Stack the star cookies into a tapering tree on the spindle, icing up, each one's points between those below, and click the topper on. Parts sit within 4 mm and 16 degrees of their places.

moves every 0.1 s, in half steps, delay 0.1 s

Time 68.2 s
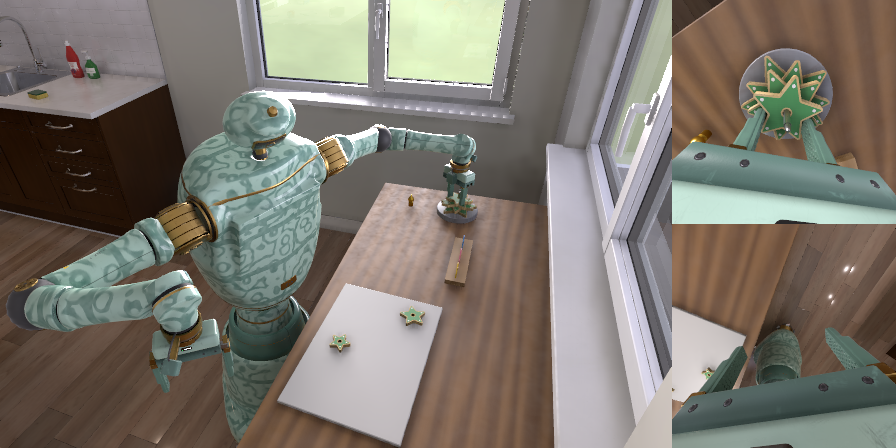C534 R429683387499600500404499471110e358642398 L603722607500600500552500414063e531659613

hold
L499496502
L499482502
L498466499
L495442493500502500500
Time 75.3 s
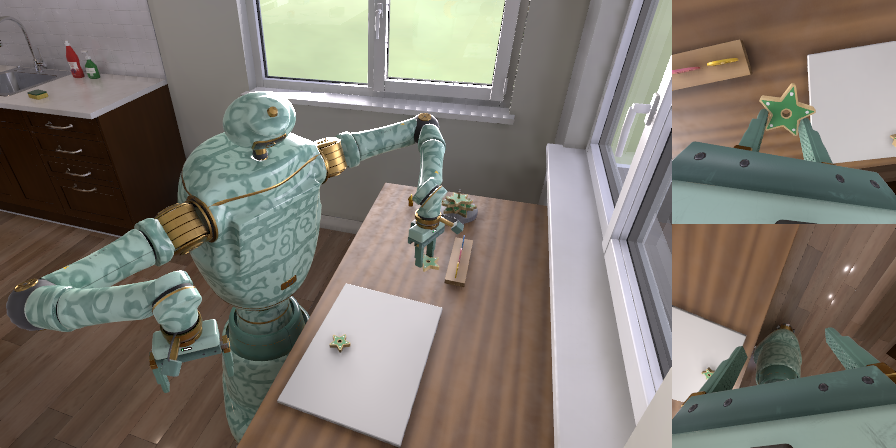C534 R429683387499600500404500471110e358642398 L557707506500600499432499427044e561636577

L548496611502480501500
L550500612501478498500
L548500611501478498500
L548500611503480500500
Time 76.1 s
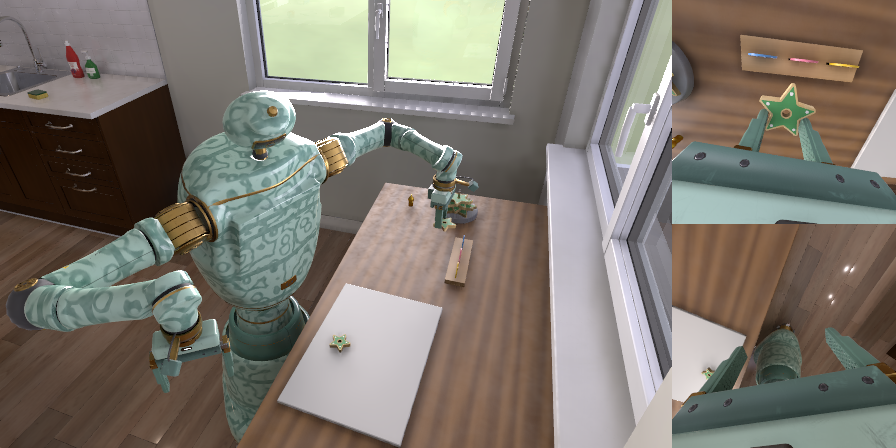C534 R429683387499600500404500471110e358642398 L577706550500600499456499410044e536653610

L548500611503480500500e465520520
L548500611501480498500e474522512
L550500612501478498500e479518509
L547500612503478500500e489512504
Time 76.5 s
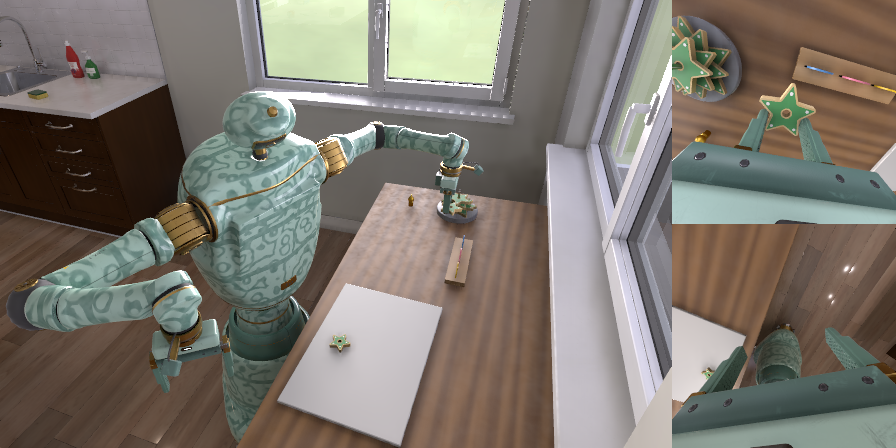C534 R428683387499600500404500471110e358642398 L587706573500600499469499405044e528658615

L545500611503480500500e497504500
L546500607503480500500e509498495
L543500598501482498500e514496493
L537500583501484498500e515494492
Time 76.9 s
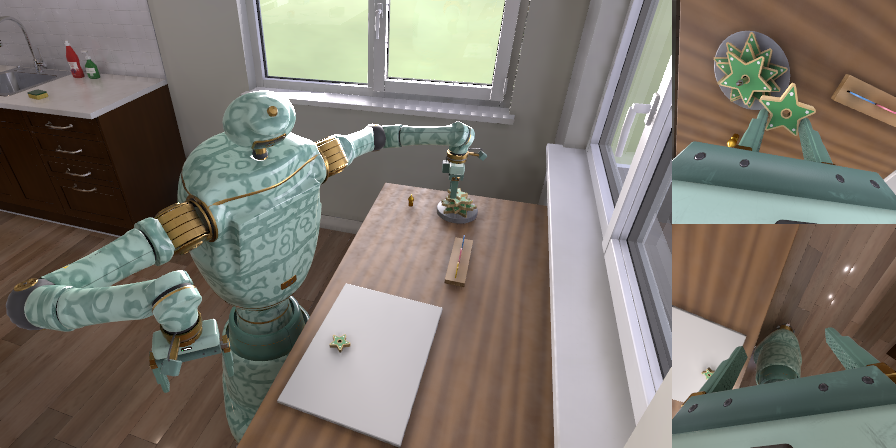C534 R429683387500600500404500471110e358642398 L597706595499600499484499401044e528659615

L525500560501488498500e514494493
L515498538e509496495
L507498519503498500500e505498497
hold
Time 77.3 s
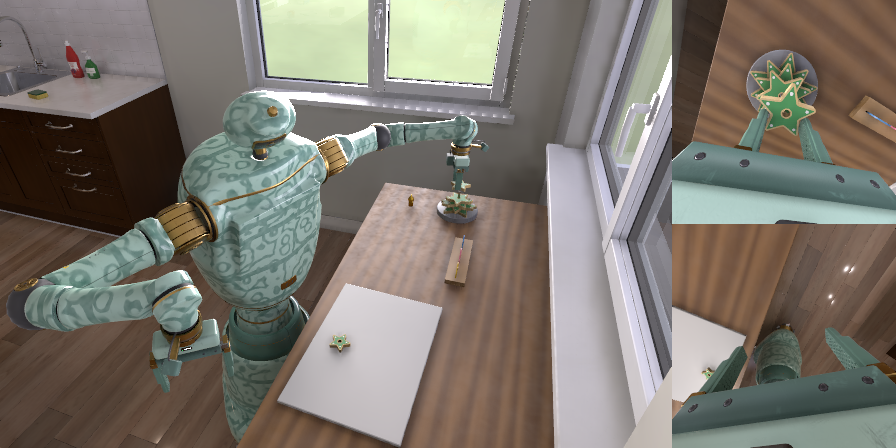C534 R429683387499600500404499471110e358642398 L602706608500600499492499400044e530658613

hold
hold
L500508500
L500518500
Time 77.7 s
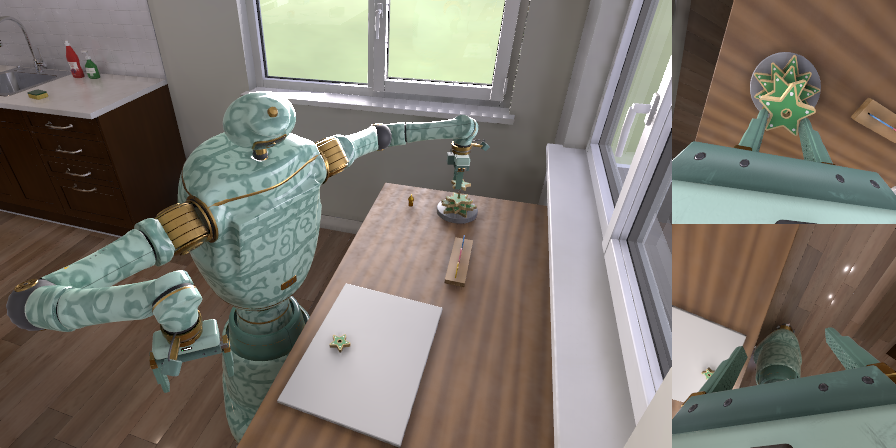C534 R429683387499600500404499471110e359642398 L603706609500600500492500400044e531658613

L502524501
L500528500
L500542500
L500552500e497514497
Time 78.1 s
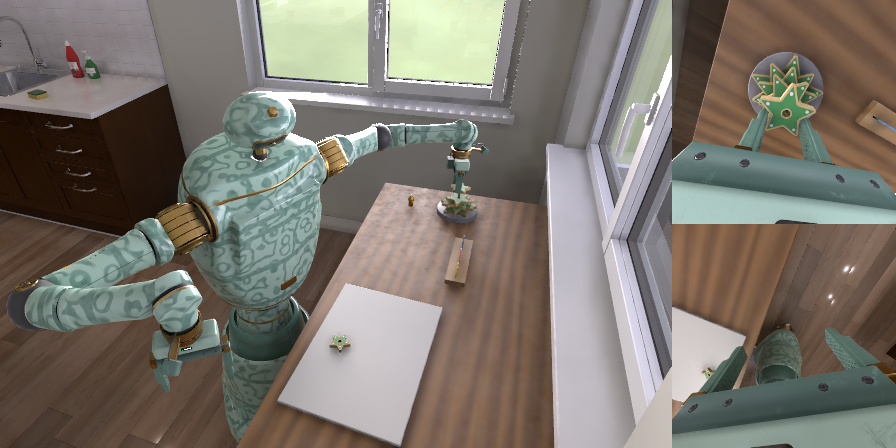C534 R429683387499600500404499471110e359642398 L603711609500600500492500400044e531658613

L500540503
L500520500
hold
hold
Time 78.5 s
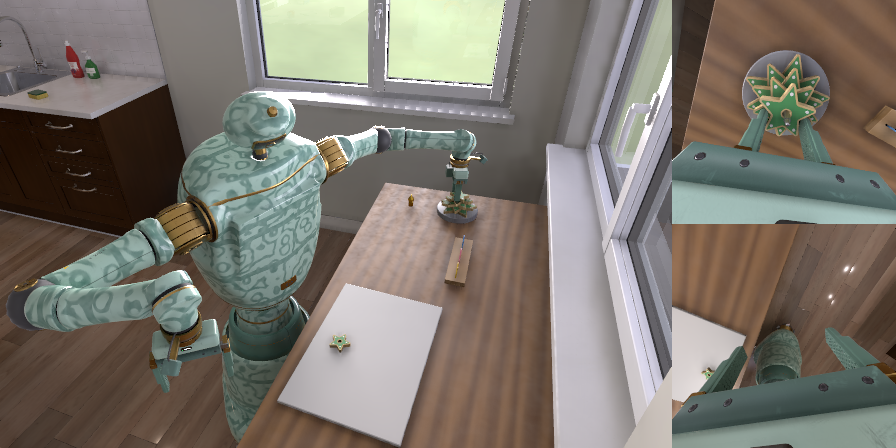C534 R428683387499600500404499471110e358642398 L603719609500600500492500400044e531660613

hold
L500500500500500500512
hold
hold
